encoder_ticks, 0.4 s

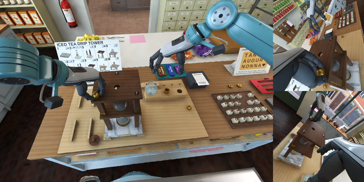R joints 78 49 -63 102 98 -73 -25, 466 -159 1122, 0 1 -100, 26 97 0, 90, tips 15 -7 124, 23 96 127, 7 100 125. L joints 112 52 -108 135 67 -51 48, 387 110 1106, 2 -2 -100, -72 70 -2, 19, tips 15 -30 124, 24 -63 125, 6 -63 126. Torso joints 389. Base. Camera 119 -7 1439, 63 -6 -78, -10 -100 0
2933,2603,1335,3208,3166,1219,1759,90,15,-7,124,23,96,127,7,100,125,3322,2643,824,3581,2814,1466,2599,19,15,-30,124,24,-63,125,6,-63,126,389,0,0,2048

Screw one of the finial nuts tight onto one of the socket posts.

2933,2603,1335,3209,3166,1219,1759,90,15,-6,124,24,100,125,7,100,125,3319,2659,819,3522,2990,1547,2283,3,17,-51,117,22,-52,121,6,-51,121,389,0,0,2048
